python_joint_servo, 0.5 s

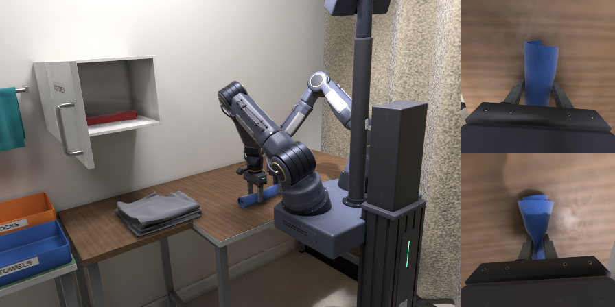R joints -9 56 9 103 -51 37 -32, 448 -66 28, 3 0 -100, -100 -3 -3, 20. L joints -8 56 10 103 -53 36 -28, 447 70 27, 4 0 -100, 100 1 4, 58. Torso joints 538. Base. Camera -726 942 665, 81 -52 -28, -55 -83 -6
right.servo_j([-0.158, 0.982, 0.156, 1.789, -0.882, 0.637, -0.565])
right.gripper.move(0.020)
left.servo_j([-0.137, 0.977, 0.170, 1.806, -0.928, 0.633, -0.497])
left.gripper.move(0.058)
torso.move(0.538)
base.move(0.000, 0.000, 0.000)

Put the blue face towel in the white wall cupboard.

right.servo_j([-0.159, 0.983, 0.155, 1.789, -0.883, 0.635, -0.564])
right.gripper.move(0.019)
left.servo_j([-0.138, 0.977, 0.173, 1.804, -0.924, 0.638, -0.498])
left.gripper.move(0.052)
